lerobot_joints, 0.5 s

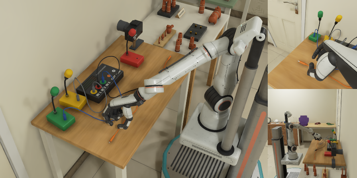R joints -49 -8 125 -39 26 72, 436 423 41, 0 42 -91, 100 8 4, 8, tips 24 45 154, 25 88 156, 9 62 105, -14 57 94, -30 55 84. Torso joints 246. Base. Camera -146 1281 1266, 35 -64 -69, -88 -48 0
{"j1.pos": -49.2, "j2.pos": -8.0, "j3.pos": 124.5, "j4.pos": -39.1, "j5.pos": 25.8, "j6.pos": 71.7, "grip.pos": 6, "thumb_x.pos": 24.2, "thumb_y.pos": 45.4, "thumb_z.pos": 154.2, "index_x.pos": 25.3, "index_y.pos": 88.2, "index_z.pos": 156.2, "middle_x.pos": 9.0, "middle_y.pos": 61.5, "middle_z.pos": 105.5, "ring_x.pos": -13.8, "ring_y.pos": 57.1, "ring_z.pos": 93.8, "little_x.pos": -29.9, "little_y.pos": 55.5, "little_z.pos": 84.4, "t1.pos": 245.9, "forward.pos": 0.0, "left.pos": 0.0, "turn_left.pos": 0.0}

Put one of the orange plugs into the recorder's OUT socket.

{"j1.pos": -49.9, "j2.pos": -7.1, "j3.pos": 123.6, "j4.pos": -37.2, "j5.pos": 27.5, "j6.pos": 72.3, "grip.pos": 6, "thumb_x.pos": 24.0, "thumb_y.pos": 45.2, "thumb_z.pos": 154.3, "index_x.pos": 24.6, "index_y.pos": 87.9, "index_z.pos": 155.9, "middle_x.pos": 8.9, "middle_y.pos": 61.5, "middle_z.pos": 105.6, "ring_x.pos": -13.9, "ring_y.pos": 57.1, "ring_z.pos": 94.1, "little_x.pos": -29.5, "little_y.pos": 55.4, "little_z.pos": 84.2, "t1.pos": 245.9, "forward.pos": -0.1, "left.pos": 0.0, "turn_left.pos": 0.0}
